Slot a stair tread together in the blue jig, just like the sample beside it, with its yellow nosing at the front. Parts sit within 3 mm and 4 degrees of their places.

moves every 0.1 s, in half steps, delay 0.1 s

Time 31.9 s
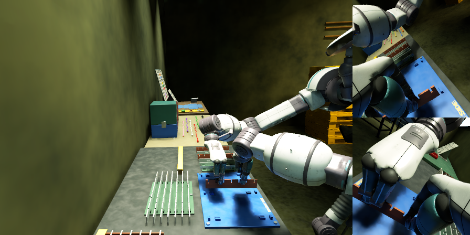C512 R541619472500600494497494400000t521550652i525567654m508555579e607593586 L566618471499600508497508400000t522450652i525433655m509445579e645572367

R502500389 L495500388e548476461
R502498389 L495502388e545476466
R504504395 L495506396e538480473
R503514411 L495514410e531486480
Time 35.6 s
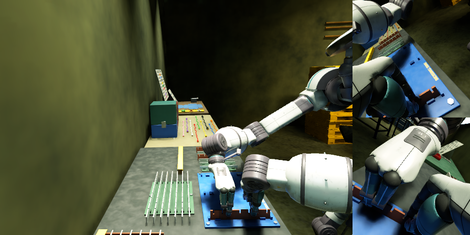C512 R541631442503600493496493400000t521547653i524569655m508556578e606594559 L565629440502600508495508400000t522453653i524431655m509444578e656570359

R499480504t500497499 L500480502i500497499
R500456512 L500458510
R500440526t500499501m500500502 L500440526t500501500m500502503e488480500
R499452561t501499501i500501500 L501450559t500501501i500499501m500501505
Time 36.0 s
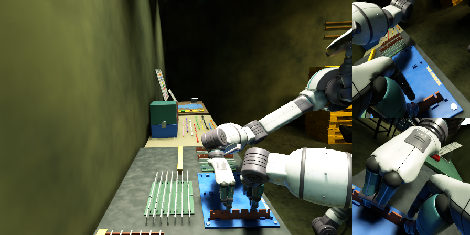C512 R541622444502600493496493400000t521544652i524572654m508556578e604591562 L565621443502600508495508400000t522456652i525428654m509445579e655567359

R500478593500500500500m500498509e502502581 L502476591i500499501m500501510
R500498607i500501501m500497508e508512592 L502496609500500500500
R498500609500500500500t500499501m500499509 L498498609m500500504
R500502607m500501506 L500500605m500500503
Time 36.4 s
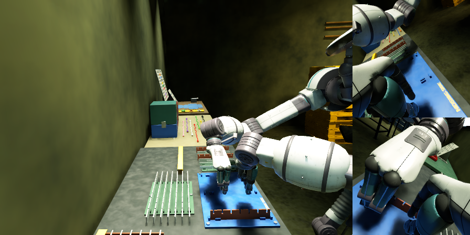C512 R541619466501600493496493400000t522543653i524573655m509553588e606593580 L565618464502600507495507400000t522457653i525427655m509446588e646571366

R500498607 L502498606m500500505e451520541
R502502607m500500503 L504500606e451516543
R500502609m500500502 L504500608
R500502609502498500500 L502500607502500502500
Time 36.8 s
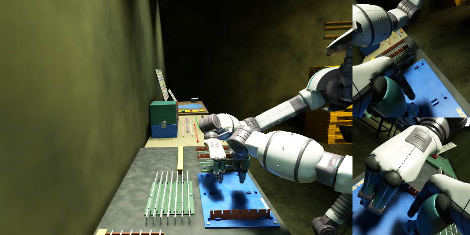C512 R541619489501600492496493400001t521543654i524573655m508554592e611595598 L566617487502600507495507400000t522457653i524427655m509446593e635575376

R500502609 L500500607
R500500607e529494575 L502500606e449514559
R500500605e529492575 L502500606500498502500
R500502607 L502498606
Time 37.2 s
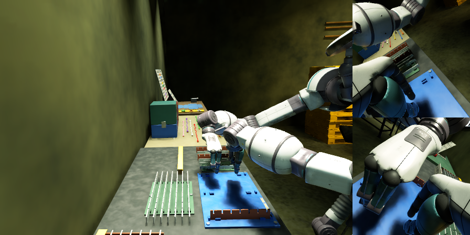C512 R541618512500600493497493400001t521543654i524573655m508554593e618594615 L566617510501600507496507400000t522457653i524427655m509446593e623579389

R502504607 L502500607
R500500607500500500500 L500498607502500502500
R500498607 L502500606e456508576
R500500605 L504500606e458504579
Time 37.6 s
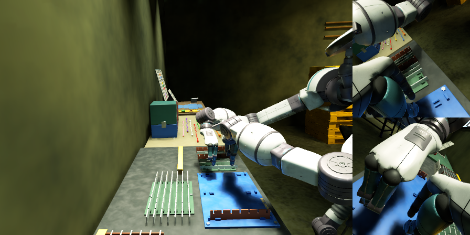C512 R542619536500600493497493400001t521543654i524573655m508554593e626594629 L566617534501600507496507400000t522457653i524427655m509446593e613582406

R500500605 L502498606e460504581
R500502605502500500500 L502502606e463506585
R500500607 L502500607
R500498607 L502498607501500504500
